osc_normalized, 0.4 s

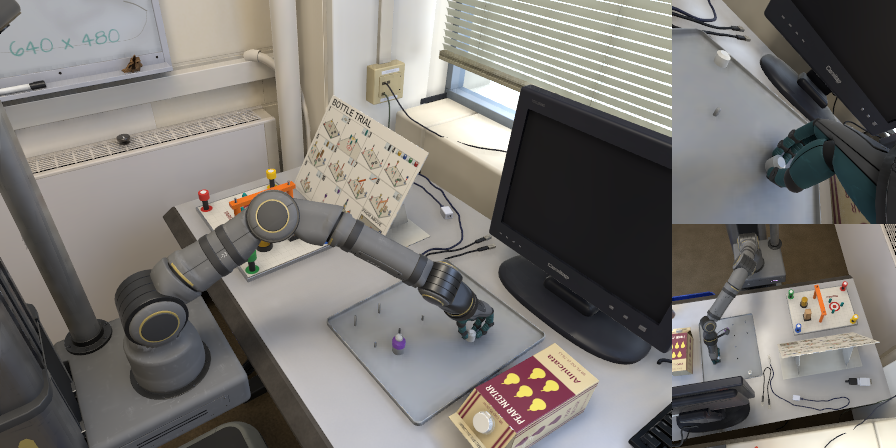R 609 -246 757, 0 0 -100, 98 -20 0, 12, tips 13 27 104, 20 52 105, 6 52 105. Base. Camera 18 -670 1541, 43 68 -60, 84 -54 -1

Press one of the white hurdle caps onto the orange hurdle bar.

[-0.122, 0.265, 0.248, -0.003, -0.001, 0.184, 1.00, -0.005, -0.011, 0.010, 0.003, 0.002, 0.003, 0.001, 0.001, 0.009, 0.000, 0.000, 0.000]
